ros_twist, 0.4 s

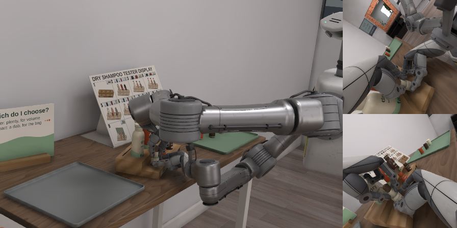R 611 117 881, 95 16 -28, 17 -99 0, 11, tips 15 32 134, 17 69 135, 7 49 68, -11 46 60. L 617 121 915, 25 -15 -95, 28 96 -8, 12, tips 16 -36 133, 25 -64 135, 7 -64 135, -11 -46 60. Base. Camera -22 1462 1497, 39 -88 -28, -90 -42 7

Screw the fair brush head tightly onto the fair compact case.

right_twist: {linear: {x: 0.001, y: 0.001, z: -0.001}, angular: {x: 0.00, y: 0.00, z: 0.00}}
right_gripper: {position: 0.000}
right_thumb: {thumb_x: 0.000, thumb_y: 0.000, thumb_z: 0.000}
right_index: {index_x: 0.000, index_y: 0.003, index_z: 0.001}
right_middle: {middle_x: 0.000, middle_y: 0.000, middle_z: 0.000}
right_ring: {ring_x: 0.000, ring_y: 0.000, ring_z: 0.000}
left_twist: {linear: {x: 0.003, y: -0.002, z: 0.002}, angular: {x: 0.00, y: 0.00, z: -1.53}}
left_gripper: {position: 0.001}
left_thumb: {thumb_x: 0.000, thumb_y: 0.000, thumb_z: 0.000}
left_index: {index_x: 0.000, index_y: 0.000, index_z: 0.000}
left_middle: {middle_x: 0.000, middle_y: 0.000, middle_z: 0.000}
left_ring: {ring_x: 0.000, ring_y: 0.000, ring_z: 0.000}
cmd_vel: {linear: {x: 0.000, y: 0.000}, angular: {z: 0.000}}
